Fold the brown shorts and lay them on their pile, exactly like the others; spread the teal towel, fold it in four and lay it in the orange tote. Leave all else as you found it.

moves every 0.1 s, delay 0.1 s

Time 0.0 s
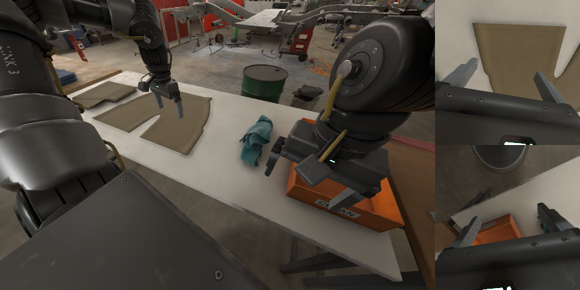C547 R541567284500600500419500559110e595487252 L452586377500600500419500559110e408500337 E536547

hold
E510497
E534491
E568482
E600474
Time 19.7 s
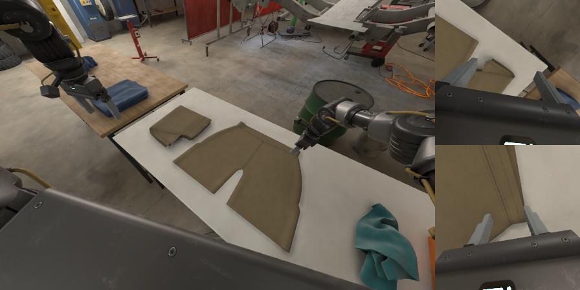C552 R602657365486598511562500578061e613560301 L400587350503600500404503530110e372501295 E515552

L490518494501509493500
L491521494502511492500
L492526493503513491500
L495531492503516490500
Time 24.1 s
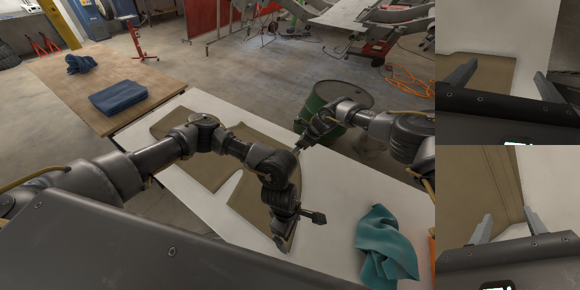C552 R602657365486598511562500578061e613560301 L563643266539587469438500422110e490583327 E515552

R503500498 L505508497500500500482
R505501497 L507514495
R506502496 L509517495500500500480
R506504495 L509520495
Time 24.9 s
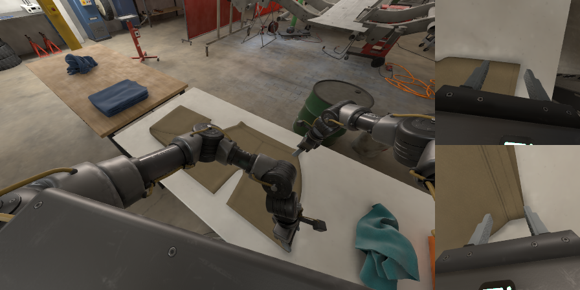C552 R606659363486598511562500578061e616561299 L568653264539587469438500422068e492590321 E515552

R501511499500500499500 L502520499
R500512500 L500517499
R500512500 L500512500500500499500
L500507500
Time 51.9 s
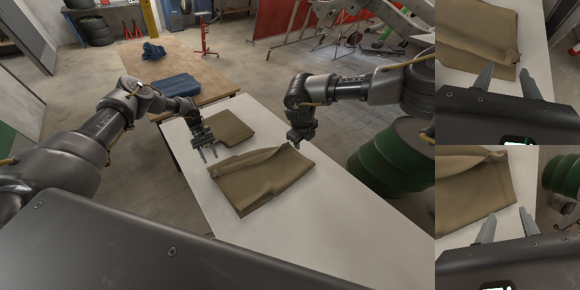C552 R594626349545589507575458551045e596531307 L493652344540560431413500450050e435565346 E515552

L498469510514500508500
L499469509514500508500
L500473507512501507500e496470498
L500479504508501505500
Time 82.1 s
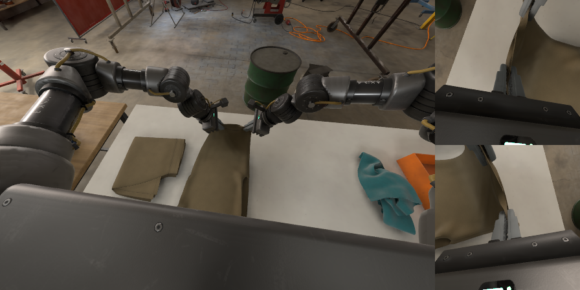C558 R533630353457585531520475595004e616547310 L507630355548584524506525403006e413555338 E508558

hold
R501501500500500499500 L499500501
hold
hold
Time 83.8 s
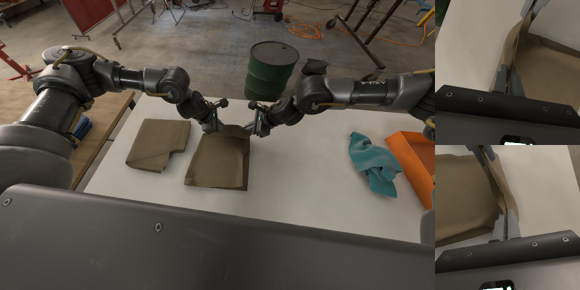C558 R532629351458584534521473594004e617546309 L506628353548583527508527404006e413554337 E508558

B435500499
B440500499
B447500500
B457500500
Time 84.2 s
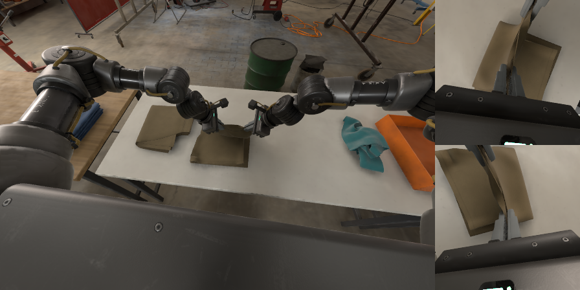C558 R533628352458584534521472594004e617546310 L507628354548583527508527404006e413555338 E508558

B467500500
B479500500
B490500500
hold
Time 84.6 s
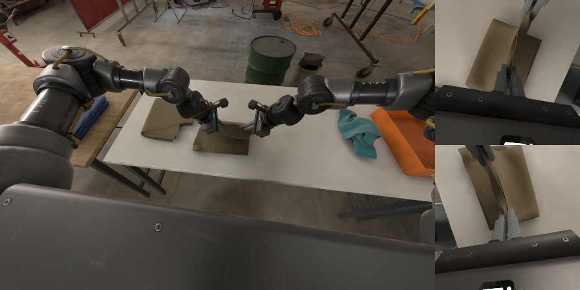C558 R533628352458584534521472594004e617546310 L507628354548583528508527404006e413555338 E508558

hold
hold
hold
hold
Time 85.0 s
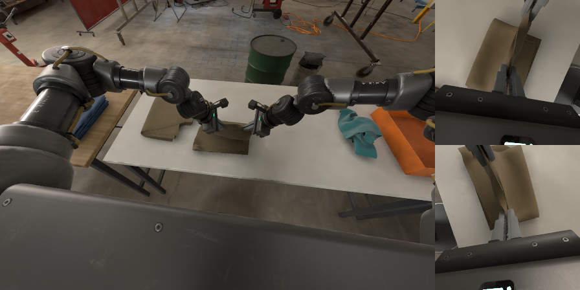C558 R532629351457584534521473594004e617546309 L506629353548583527508527404006e413554337 E508558

R500499499500500500500 L500499499500500500500
hold
hold
hold
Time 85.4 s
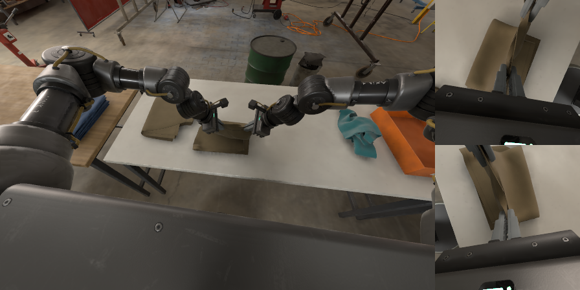C558 R532628351457584534521473594004e617546309 L507628353548583527508527404006e413555337 E508558

hold
R500503497502501500500 L499503497502499500500
R501507494504502500500 L500507494504498500500
R501512490506503500500 L500512489506497499500
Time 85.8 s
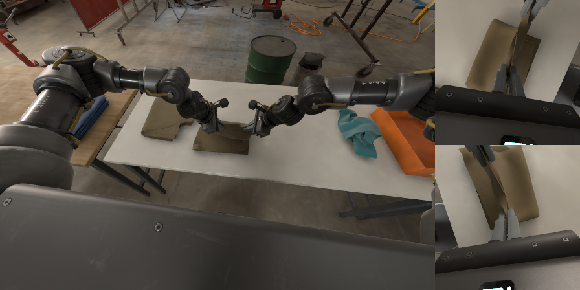C558 R532629351457583535521472594004e617547309 L507629353548583528508528404006e413555337 E508558

R502514487507504500500 L501514486507496499500
R502516485508505500500 L501516485508495499500
R502517486508505500500 L501517486508495499500
R501518487508505501500 L500517487508495499500
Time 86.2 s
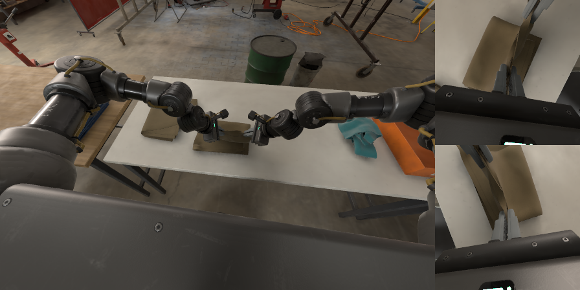C558 R533634347459580544526464590004e619553308 L507634348548580537513536408006e415561337 E508558

R501518488508505501500 L499517487508495498500
R501518488508505501500 L500518487508495498500
R502517487508504500500 L500518488508495499500
R502518487507504500500 L500518488507495500500
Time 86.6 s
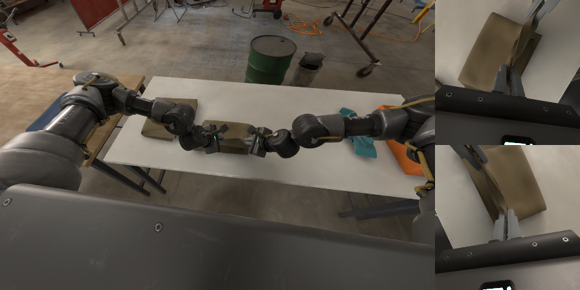C558 R533641342461574555532455583004e621565305 L507641343547574549520545413006e417571336 E508558

R502518488506503500500 L500518489506496500500
R502519488506503499500e505535483 L500519489505497500500
R501519488506503499500 L500520490505497499500
R501519489505504499500 L500520490505497499500
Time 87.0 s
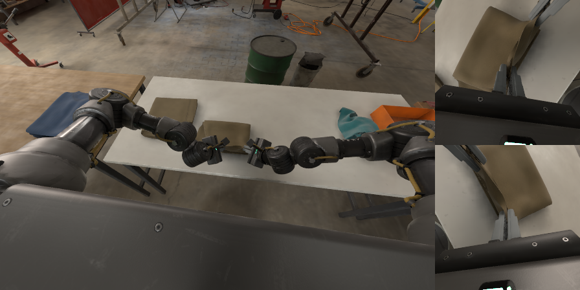C558 R533648337463570562535449579004e624579299 L508647339544570556524551418006e418582333 E508558

R502520490505503500500 L500519491505497500500
R502516492505503500500 L500515493504498500500
R503512495 L500511497503498500500e542484509
R502506498 L499506500e525493504
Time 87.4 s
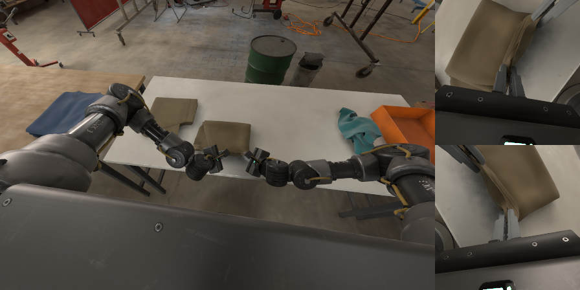C558 R533656332466565568538443573004e624593291 L508656335543566562527556422006e430578336 E508558

R501502500501501499500 L497503500501499500500e509500500
R500500501501501499500 L497500501e502500500
Le499501500
hold
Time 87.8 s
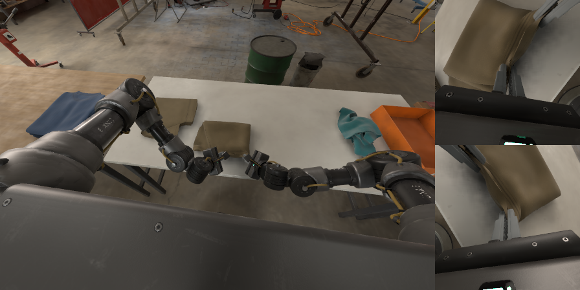C558 R534658331467564569538442572004e624596289 L508658334543564564528557423006e437577337 E508558

hold
hold
R501500501500501500510 L498500500500499501504
R501500501500501500507
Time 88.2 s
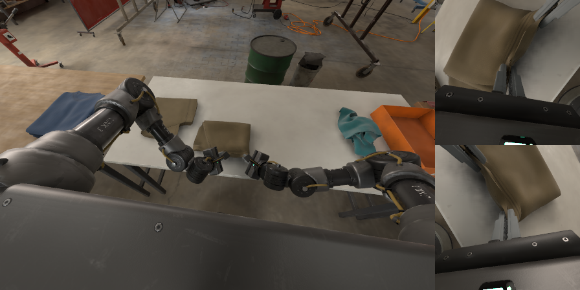C558 R533658331467564569538442572004e623596289 L508658334542564564528558423006e436576337 E508558

hold
R500499501
R500499501501500500510 L501500500500500500510
hold
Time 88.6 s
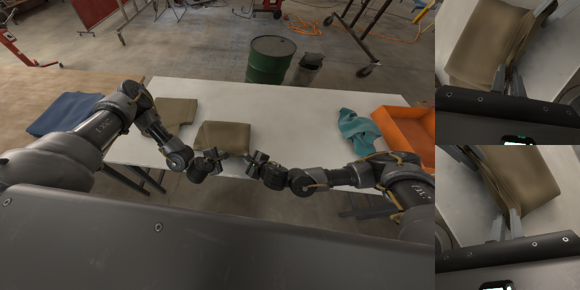C558 R534658332468564569539442572011e624596289 L508658335541565564528558423011e434578337 E508558

hold
hold
R500500500500500500511 L500500500500500500511
hold
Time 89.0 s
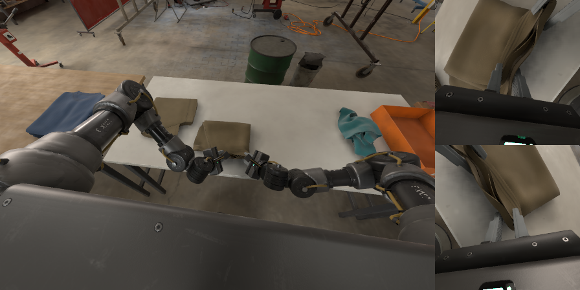C558 R534658332468564570539442571021e623597288 L508658335541565564528558423021e434578336 E508558

hold
hold
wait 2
R499499491498499500500 L499499490499501500500
R498499481497498500500 L498499481497502500500
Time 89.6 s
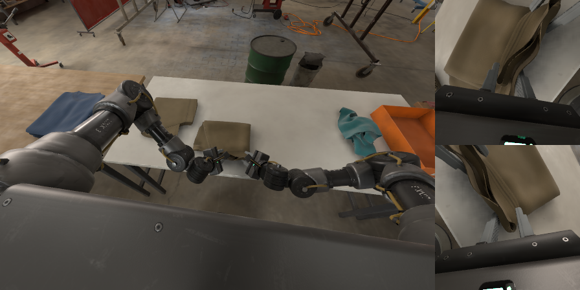C558 R534658332468564570539442572032e623597288 L508658334541565564528558423032e434578336 E508558

R498497477495497500500 L499496476495503500500
R499494479493496501500 L500494478493504500500e451531486
R499490489493496501500 L503492483492505499500e434547475
R501491496494496500500 L496491496494504500500e439547469
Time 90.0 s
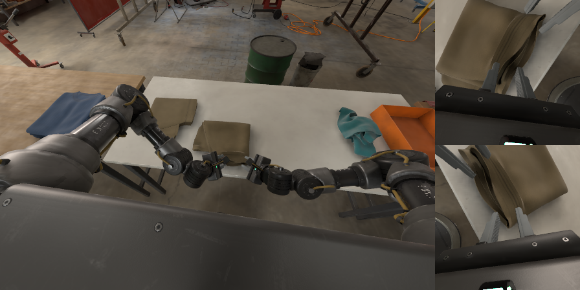C558 R533656324464569563536448577032e625594289 L507656325544570557524552418032e429581336 E508558

R504491500495497500500 L492489505496503500500e460531475
R507491500495497501500 L491490506496502501500e478515486
R508489501494497501500 L493488504495503501500e493500498
R511480503492496500500 L489480505493504501500e498481509
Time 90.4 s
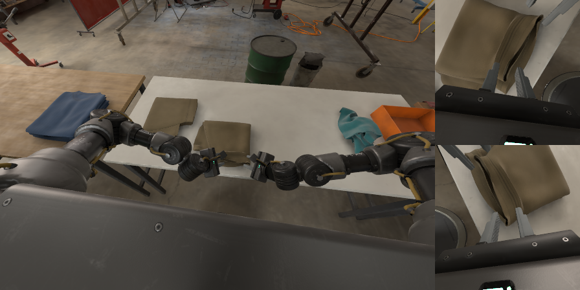C558 R535652323461572557533453582032e628582294 L506652326547573550521546414032e412595326 E508558

R515472505490494500500 L483473508491505502500e493465516
R518467507488494500500 L480468511489506502500e485453516
R519468507488494500500 L481469511488507502500
R517470508489494500500 L485471511489507502500
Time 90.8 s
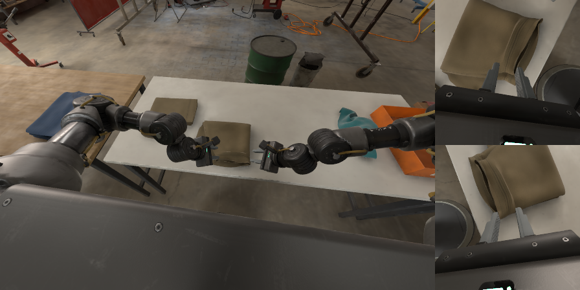C558 R541641325457579543526465590032e630560299 L499641329549579537514534407032e409583329 E508558

R515472512489494501500 L488473513490506501500
R513475515489494501500 L490476517490506501500
R512477519490494501500 L490478521490506501500
R512479522491494500500 L491478524491506501500
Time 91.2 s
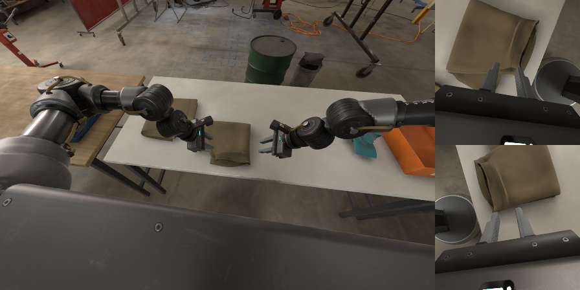C558 R547630330453584527519479596032e633543297 L494630335550584521505521402032e400569331 E508558

R512480523491494500500e494478502 L492480524491505501500
R509483521492495501500e494482503 L494483522492504500500
R507488516494497501500 L496489517494503500500
R503495509 L498494509497502500500
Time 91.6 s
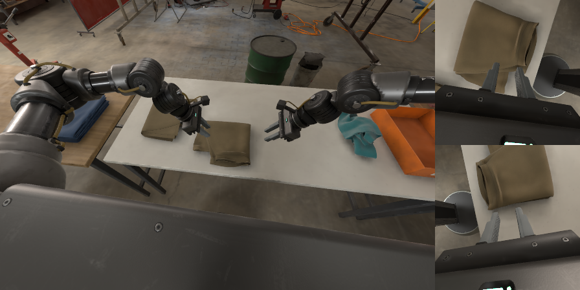C558 R552623339451586514512491599032e631535297 L491623344551586507499509400032e396561330 E508558

hold
hold
hold
hold
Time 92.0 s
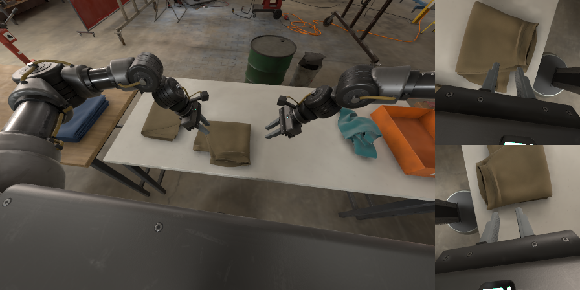C558 R552622341451586512512492599032e630534297 L491622346550586505497507400032e396560331 E508558

B501500500
B508500500
B522500500
B537500500
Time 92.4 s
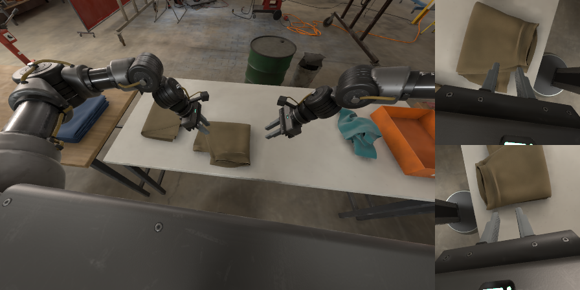C558 R552622341451586513512492599032e631534297 L491622346551586506497508400032e396560331 E508558

B549500500
B557500500
B561500501
L500500500 B557500501
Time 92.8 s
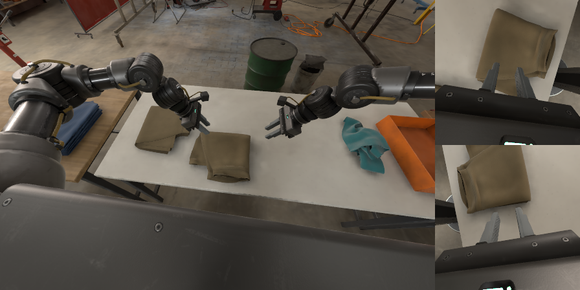C558 R552622341451586513512492599032e631534297 L491622346550586505497508400032e396560331 E508558

B550500501
B538500500
B523500500
hold
